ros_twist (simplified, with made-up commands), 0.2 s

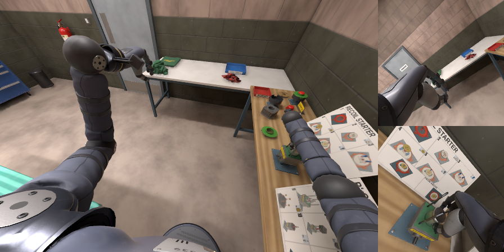R 645 -433 989, -7 -12 -99, -1 -99 12, 25, tips 15 19 124, 15 72 125, 6 45 62, -10 43 56, -22 42 51. L 539 298 1345, 50 -1 -87, -87 0 -50, 17, tips 15 -27 123, 23 -54 125, 5 -66 125, -10 -41 61, -22 -40 55. Base. Camera 127 21 1555, 66 19 -72, 27 -96 0

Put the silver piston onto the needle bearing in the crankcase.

right_twist: {linear: {x: 0.000, y: -0.001, z: -0.023}, angular: {x: 0.00, y: 0.00, z: 0.00}}
right_gripper: {position: 0.010}
right_thumb: {thumb_x: 0.000, thumb_y: 0.000, thumb_z: 0.000}
right_index: {index_x: 0.000, index_y: 0.000, index_z: 0.000}
right_middle: {middle_x: 0.000, middle_y: 0.000, middle_z: 0.000}
right_ring: {ring_x: 0.000, ring_y: 0.000, ring_z: 0.000}
right_little: {little_x: 0.000, little_y: 0.000, little_z: 0.000}
left_twist: {linear: {x: 0.000, y: 0.000, z: 0.000}, angular: {x: 0.00, y: 0.00, z: 0.00}}
left_gripper: {position: 0.018}
left_thumb: {thumb_x: 0.000, thumb_y: 0.000, thumb_z: 0.000}
left_index: {index_x: 0.000, index_y: 0.000, index_z: 0.000}
left_middle: {middle_x: 0.000, middle_y: 0.000, middle_z: 0.000}
left_ring: {ring_x: 0.000, ring_y: 0.000, ring_z: 0.000}
left_little: {little_x: 0.000, little_y: 0.000, little_z: 0.000}
cmd_vel: {linear: {x: 0.000, y: 0.000}, angular: {z: 0.00}}
